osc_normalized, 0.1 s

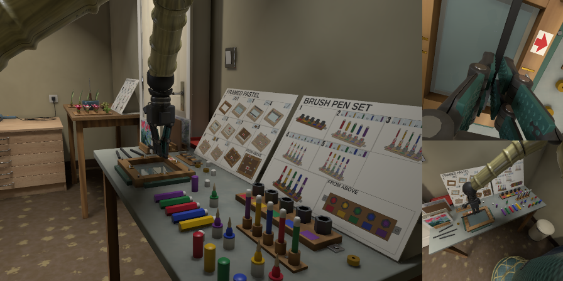R 674 28 875, 0 1 -100, 98 -18 0, 7. Camera 160 -872 1124, 61 76 -21, 78 -62 2

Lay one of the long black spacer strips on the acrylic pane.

[0.016, -0.060, 0.001, 0.001, -0.005, -0.005, 1.00]
